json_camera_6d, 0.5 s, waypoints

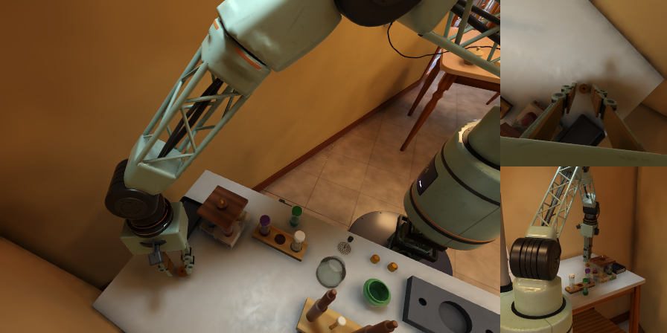R -201 279 691, 3 71 71, -100 9 -5, 40. Camera 771, -2 -64 -76
{"arm": {"position": [-0.201, 0.279, 0.691], "rotation": [0.096, 0.703, -0.704, -0.995, 0.087, -0.049], "gripper": 0.040}}

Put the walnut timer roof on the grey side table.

{"arm": {"position": [-0.183, 0.214, 0.650], "rotation": [-0.182, 0.285, -0.941, -0.983, -0.064, 0.170], "gripper": 0.053}}
